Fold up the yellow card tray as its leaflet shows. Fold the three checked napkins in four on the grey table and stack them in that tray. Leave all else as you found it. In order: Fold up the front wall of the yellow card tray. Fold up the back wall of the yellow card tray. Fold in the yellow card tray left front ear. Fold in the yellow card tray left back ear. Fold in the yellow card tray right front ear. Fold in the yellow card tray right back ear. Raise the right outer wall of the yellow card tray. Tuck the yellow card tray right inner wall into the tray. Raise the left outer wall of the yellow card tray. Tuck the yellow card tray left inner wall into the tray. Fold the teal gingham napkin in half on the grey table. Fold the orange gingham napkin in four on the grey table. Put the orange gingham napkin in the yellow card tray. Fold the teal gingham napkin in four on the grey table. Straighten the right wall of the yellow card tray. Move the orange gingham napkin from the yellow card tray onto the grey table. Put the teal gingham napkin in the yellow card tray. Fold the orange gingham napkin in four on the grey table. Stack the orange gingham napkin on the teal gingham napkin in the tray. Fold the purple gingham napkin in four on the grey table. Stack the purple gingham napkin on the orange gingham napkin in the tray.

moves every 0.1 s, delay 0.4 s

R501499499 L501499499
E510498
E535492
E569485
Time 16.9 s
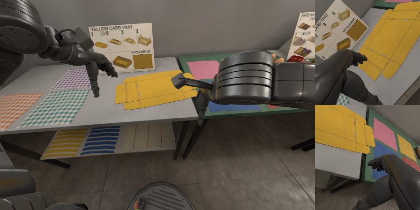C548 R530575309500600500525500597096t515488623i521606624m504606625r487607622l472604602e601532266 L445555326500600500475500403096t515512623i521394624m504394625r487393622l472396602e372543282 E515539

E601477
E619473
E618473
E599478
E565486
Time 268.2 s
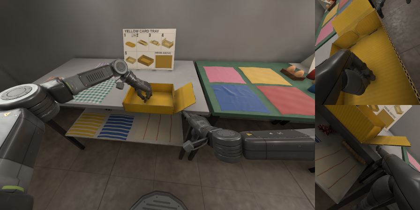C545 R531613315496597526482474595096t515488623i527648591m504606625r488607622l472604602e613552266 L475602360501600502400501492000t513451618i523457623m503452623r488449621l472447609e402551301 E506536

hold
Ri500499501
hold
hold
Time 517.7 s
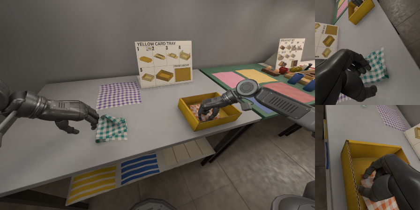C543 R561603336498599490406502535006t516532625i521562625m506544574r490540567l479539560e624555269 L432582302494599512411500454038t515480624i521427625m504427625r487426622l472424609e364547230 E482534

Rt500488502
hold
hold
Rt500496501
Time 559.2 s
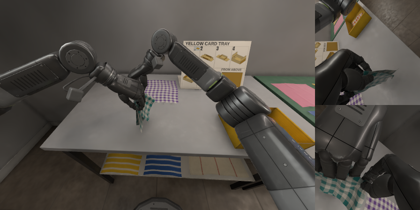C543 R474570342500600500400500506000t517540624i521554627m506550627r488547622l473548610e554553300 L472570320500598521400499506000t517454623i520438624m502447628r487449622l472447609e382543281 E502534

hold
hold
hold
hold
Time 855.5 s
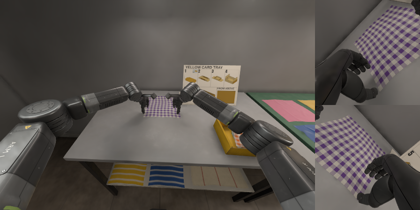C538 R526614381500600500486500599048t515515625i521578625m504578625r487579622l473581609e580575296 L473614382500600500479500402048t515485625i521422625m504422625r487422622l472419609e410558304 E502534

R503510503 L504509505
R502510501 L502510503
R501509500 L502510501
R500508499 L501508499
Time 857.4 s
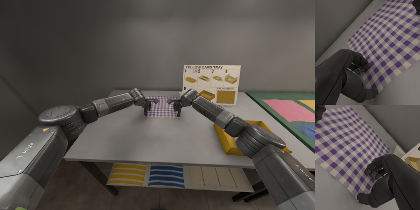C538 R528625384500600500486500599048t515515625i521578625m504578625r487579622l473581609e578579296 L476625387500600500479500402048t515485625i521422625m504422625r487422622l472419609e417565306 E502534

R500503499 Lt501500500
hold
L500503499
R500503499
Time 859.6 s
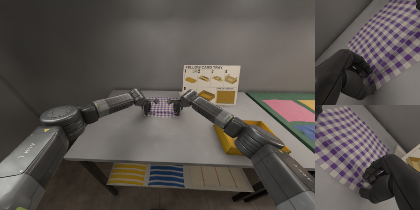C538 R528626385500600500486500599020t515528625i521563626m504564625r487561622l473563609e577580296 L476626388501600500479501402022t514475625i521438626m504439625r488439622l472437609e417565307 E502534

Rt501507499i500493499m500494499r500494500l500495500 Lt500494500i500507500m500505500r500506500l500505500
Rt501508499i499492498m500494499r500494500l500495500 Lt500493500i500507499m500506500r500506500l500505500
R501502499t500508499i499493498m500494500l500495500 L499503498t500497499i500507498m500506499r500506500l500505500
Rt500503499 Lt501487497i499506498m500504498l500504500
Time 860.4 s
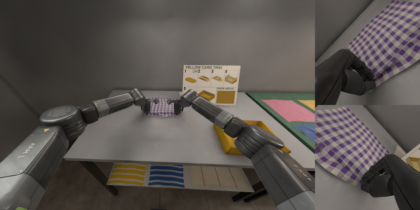C538 R528625385500600500486500599000t515538626i521552626m504553626r487548622l472551609e577580296 L476625388501600501479501402005t515469626i521450625m504447627r487451622l472449609e417565307 E502534

Lt504460479m502510495
Rt506539478
R501502499m503491495
Li497522489
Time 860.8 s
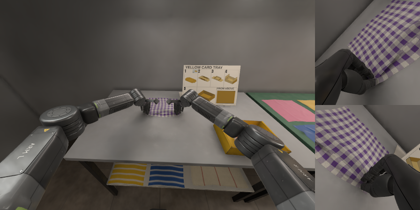C538 R528626385500600500486500599000t514540625i521551626m504552626r487547622l472549609e577580296 L476625388501600501479501402000t517465625i521451625m502451624r487454622l472451609e417565307 E502534

Lt503459479
R501503499
hold
L499504498
R501502499
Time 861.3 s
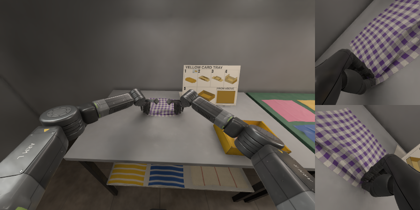C538 R528626385500600500486500599000t514541624i521551626m503550625r487547622l472549609e577580296 L476626388501600501479501402000t518464625i521451625m502452624r487454622l472451609e417565307 E502534

hold
R501503499 L499503499
hold
hold
R501502499
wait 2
R501497499 L499498498
R501491498 L499492498
R501483498i497477489 L499484498
R500476495501500500500 L500476495
R499473490502500500500 L499473489
R498473485502500500500 L499473484502499501500
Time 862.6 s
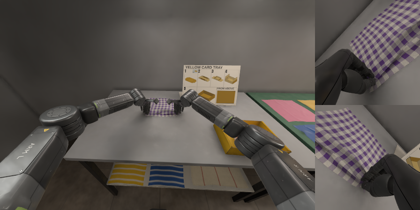C538 R528625385500600500486500599000t514541624i521551626m503550625r487547622l472549609e578580296 L476625387500600500479500402000t518464625i521451625m502452624r487454622l472451609e417565306 E502534

R498474484502500500500m502490495 L498474482
R498475483502500500500 L499476481502500500500
R498475482503500499500 L498476482502500500500e486486495
R498475481503499499500t506539479 L499476481502500500500
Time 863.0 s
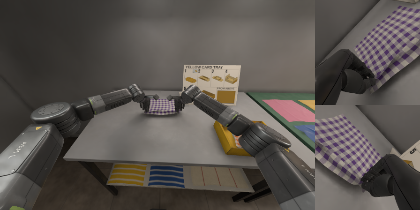C538 R528616382500600501486499599000t514541624i522551626m503550625r487547622l472549609e580577295 L476617385500600501479501402000t518464625i521451625m502453624r487454622l472451609e414561305 E502534

R498475481 L498476480502500500500
R498477480502500500500e510491497 L498477479502500500500
R496478480503500500500e510491497 L497478479502500500500
R496479478503500500500 L497478478503500500500
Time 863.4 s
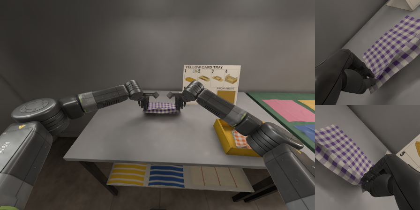C538 R527606375501600505486495599000t514541625i522551626m502550625r487547622l472549609e585575294 L475607378500600504480504402000t518464625i521451625m502453624r487454622l472451609e408556304 E502534

R496479478502500500500 L497479477
R496479477502500500500 L497479477502500500500
R497480477502500500500 L496479477502500500500
R497480477502500500500 L496480477503500500500e489489492
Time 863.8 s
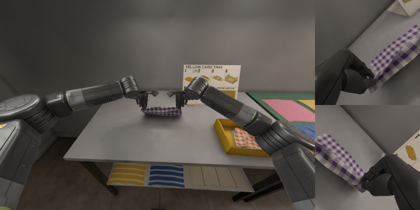C538 R526597368501600509485491599000t514542625i522552626m502550625r487547622l472549609e589571292 L474598370500600508480508402000t518464625i521450625m502453624r487454622l472451609e402551301 E502534

R496479477502500500500 L496479477e490488492
R496479477503500500500 L497480477502500500500e490489492
R496480477503500500500 L497479477502500500500
R497481477502500500500 L497481477503500501500
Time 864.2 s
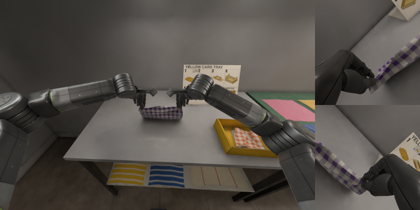C538 R525589359501599512485488598000t514542625i522552626m502550625r487547622l472549609e593569291 L473590361500599511481511403000t518464625i521450625m502453624r487454622l472451609e397548298 E502534

R497481476502500500500 L497481476503500500500
R497483474503500500500 L498483474503501500500
R498486473503500500500 L498484473503500500500
R499487472503500500500 L499486472503500500500
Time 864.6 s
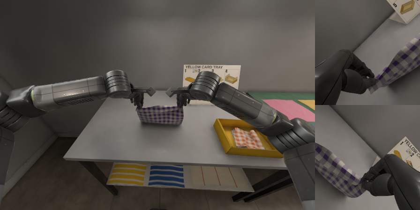C538 R523583352501599516485485598000t514542625i522552626m502550625r487547622l472549609e595566290 L472583354500599514481514403000t518464625i521450625m502453624r487454622l472451609e392543295 E502534

R500488472503500500500e505492497 L499487472503500500500e494490493
R500488472503500500500 L500488472
R500488473502500500500 L500489473502500500500
R499490475502500500500 L500490475502500500500
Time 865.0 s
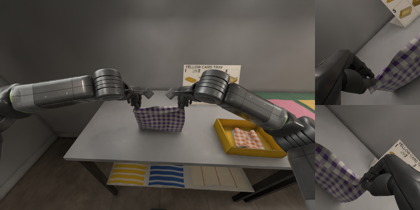C538 R522575341501598520486480597000t514542625i522552626m502550625r487547622l472549609e596564290 L471575343500598520480519404000t518464625i521450625m502453624r487454622l472451609e389541292 E502534

R499491480502500499500 L500491480503500500500
R499494485 L500493485
R500496492501500500500 L500496492
L500498496
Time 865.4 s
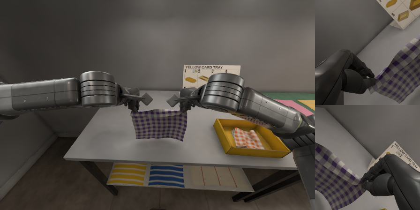C538 R522571330501597524486476596000t514542625i522552626m502550625r487547622l472549609e598561289 L470571332500597523480523405000t518464625i521450625m502453624r487454622l472451609e387537289 E502534

hold
hold
hold
hold
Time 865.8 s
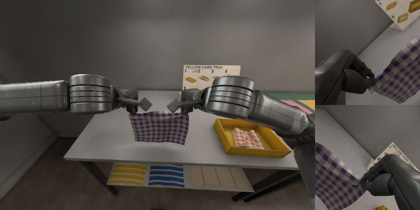C538 R521569326501597526485475596000t514542625i522552626m502550625r487547622l472549609e598559290 L470569328501597525480525405000t518464625i521450626m502453624r487454622l472451609e386536288 E502534

L501499499
hold
hold
hold
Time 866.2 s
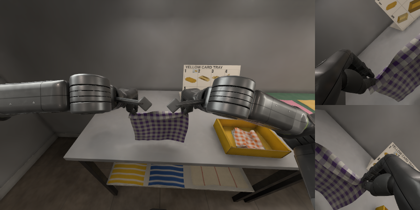C538 R521569326501597526486474596000t514542625i522552626m502550625r487547622l472549609e598559289 L470569327500597525480525405000t518464625i521450626m502453624r487454622l472451609e386536288 E502534

hold
R500499498
hold
hold
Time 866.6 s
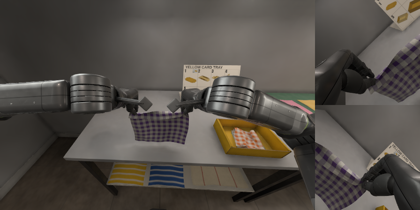C538 R521569326501597526486474596000t514542625i522552626m502550625r487547622l472549609e598559289 L471569328500597525480525405000t518464625i521450626m502453624r487454622l472451609e386536288 E502534

hold
hold
hold
hold
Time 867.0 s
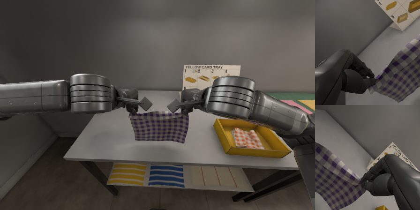C538 R521569326501597526485474596000t514542625i522552626m502550625r487547622l472549609e598559289 L471569328500597525480525405000t518464625i521450626m502453624r487454622l472451609e386536288 E502534

hold
hold
R500502500499500500500 L500502499
R500506500 L500506499499500500500
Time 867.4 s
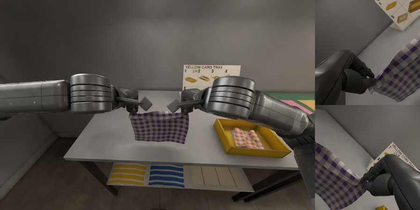C538 R521569326501597526485474596000t514542625i522552626m502550625r487547622l472549609e598560289 L471569328500597525480525405000t518464625i521450626m502453624r487454622l472451609e386536288 E502534

R500510501498500500500 L499510500498500500500
R500513502498500500500 L499512502498500500500
R501514504497500500500 L499514504498500500500
R501515505497500500500 L500515506498501500500
R501514509497500500500 L500514509498501500500
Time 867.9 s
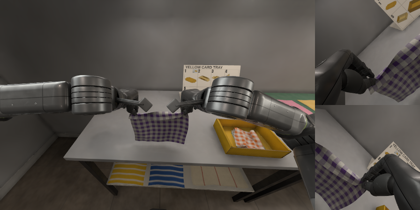C538 R521570326501597525486475596000t514542625i522552626m502550625r487547622l472549609e598560289 L471570328500597524480524405000t518464625i521450626m502453624r487454622l472451609e386536289 E502534

R500512511 L500511512498500500500e502504502
R500511513498500500500 L500510514
R500510514 L501509514498500500500
R501510514499500500500 L500510513
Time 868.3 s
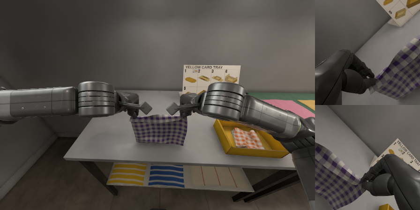C538 R522576328501598521485479597000t514542625i522552626m502550625r487547622l472549609e598564289 L470576329500598521480521404000t518464625i521450626m502453624r487454622l472451609e386540289 E502534

R501510514499500500500 L500509514498500500500
R501510514498500500500e501502499 L500510514
R500509514498500501500 L501509514499500500500
R501509514498500501500 L501510513498500500500
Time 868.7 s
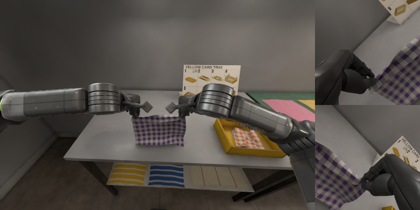C538 R522581333501598518485482597000t514542625i522552626m502550625r487547622l472549609e598566288 L470581335500598518480518404000t518464625i521450626m502453624r487454622l472451609e386542290 E502534

R501510513 L500510513
R500511513499500500500 L500510514498500500500
R500511514498500500500 L500510514
R500510514498500500500 L501510513498500500500
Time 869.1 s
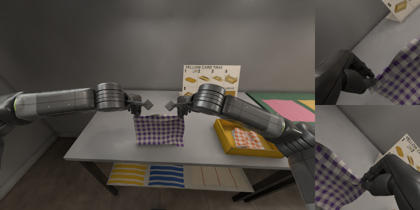C538 R522586339501599516485485598000t514542625i522552626m502550625r487547622l472549609e598568288 L470585341500599516480516403000t518464625i521450626m502453624r487454622l472451609e388545291 E502534

R501510514498500500500 L500510513
R500510513 L500510513498500500500
R501511513499500500500 L501510513
R500511513498500500500 L501510513499500500500e505502504
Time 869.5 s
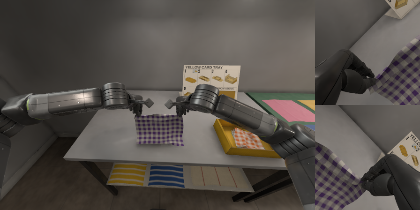C538 R522591345501599513485487598000t514542625i522552626m502550625r487547622l472549609e597570288 L471590346500599513480513403000t518464625i521450626m502453624r487454622l472451609e389547293 E502534

R501511513 L500511513499500500500
R500510513499500500500 L500511513498500500500
R501510513499500500500 L501510513498500500500
R500510513498500500500 L500510513498500500500
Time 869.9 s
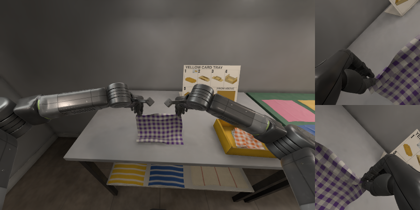C538 R522595350501599510485490598000t514542625i522552626m502550625r487547622l472549609e595572289 L471594352500599510480510403000t518464625i521450626m502453624r487454622l472451609e391549295 E502534

R501511513497500500500 L500510514498500500500
R500510514497500500500 L500510514497500500500
R501510514497500500500 L501510513497500500500
R501509513 L500509513497500500500
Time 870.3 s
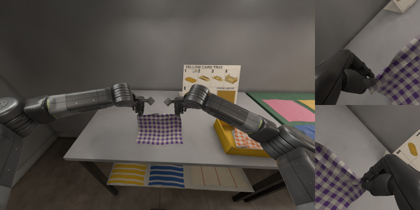C538 R522600356501600508485492599000t514542625i522552626m502550625r487547622l472549609e593574290 L471599357500600508480508402000t518464625i521450626m502453624r487454622l472451609e394551296 E502534

R500509512498500501500 L500508512498500500500
R500506510498500500500 L500506509498500500500
R500504507498500500500 L500504506
R500501503 L500501503
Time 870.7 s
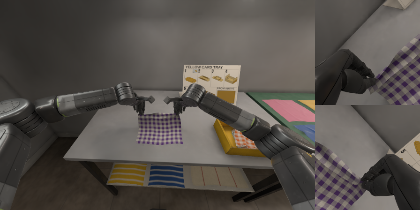C538 R523604361501600504485496599000t514542625i522552626m502550625r487547622l472549609e590575292 L471603363500600504480504402000t518464625i521450626m502453624r487454622l472451609e397553298 E502534

hold
hold
hold
hold
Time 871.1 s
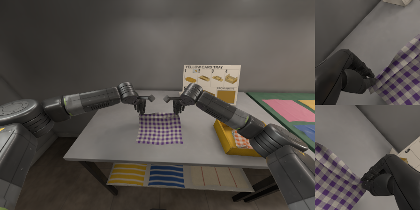C538 R523608366501600500485500599000t514542625i522552626m502550625r487547622l472549609e587575293 L471607367500600500480500402000t518464625i521450626m502453624r487454622l472451609e399554300 E502534

R500499498 L500499498499500500500
R501499496499501500500 L500499496
R501499494498501500500 L501499495498500500500
R501498493497500500500e501495501 L500499494498500500500
R500499493497499500500 L501499494498500500500
R500499493497500500500 L500499493498500500500
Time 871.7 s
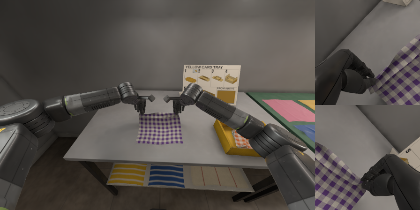C538 R523608366500600500485500599000t514542625i522552626m502550625r487547622l472549609e587575293 L471607367500600500479500402000t518464625i521450626m502453624r487454622l472451609e399555300 E502534

R500500493497500500500 L501499493498500500500
R500499493497500500500 L500499493498500500500
R500499493 L500499494497500500500
R500499493498500500500 L500499494
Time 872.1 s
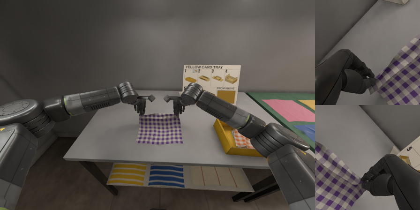C538 R523608364500600496485504599000t514542625i522552626m502550625r487547622l472549609e588574293 L471607366500600498480498402000t518464625i521450626m502453624r487454622l472451609e399554300 E502534

R501499493497500500500 L501498494498500501500e502495501
R501499494497500500500 L501499493498500501500
R501500494497500500500 L500499494498500500500
R500501494497500500500 L500500494498500500500
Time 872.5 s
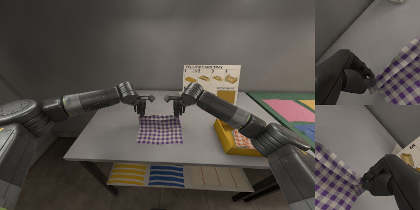C538 R523608361500600493485507599000t514542625i522552626m502550625r487547622l472549609e588574293 L471607363500600494480494402000t518464625i522450626m502453624r487454622l472451609e399554299 E502534

R500501493497500500500 L500500494498500500500
R500501493498500500500 L500500494497500500500
R500501493498500500500 L500500494
R500501494498500500500 L500500494498500500500
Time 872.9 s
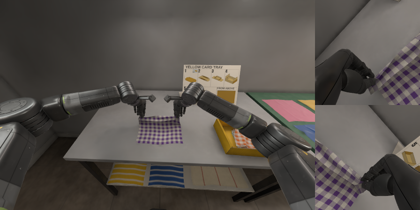C538 R523608359500599489485511598000t514542625i522552626m502550625r487547622l472549609e588574293 L471607361499600491480492402000t518464625i522450626m502453624r487454622l472451609e399553299 E502534

R500501494497500500500 L500501494498500500500
R500501494497500500500 L500501494498500500500
R500501494497500500500 L500501494498500500500
R500501493498500500500 L500501494497500500500
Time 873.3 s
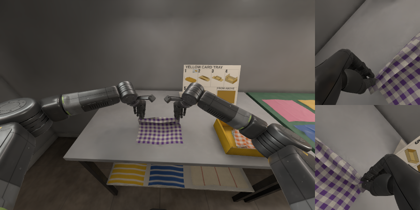C538 R523609356500599485485514598000t514542625i522552626m502550625r487547622l472549609e588575292 L471608359499599488480488403000t518464625i522450626m502453624r487454622l472451609e399553299 E502534

R500501493498500500500 L499501495
R500501493498500500500 L500501495498500500500
R500501494497500500500 L500501494498500500500
R500502494497500500500 L500501494497500500500
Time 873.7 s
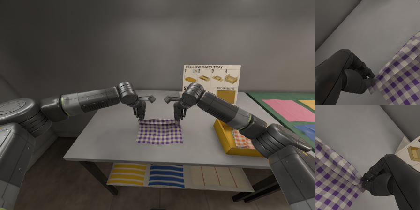C538 R523610354500598482485518597000t514542625i522552626m502550625r487547622l472549609e588575292 L471608357499599486480486403000t518464625i522450626m502453624r487454622l472451609e398553299 E502534

R500502494497500500500 L500501494
R500501494497500500500 L500501494498500500500
R500501495497500500500 L500501494498500501500
R500502495497500500500 L500501494497500501500
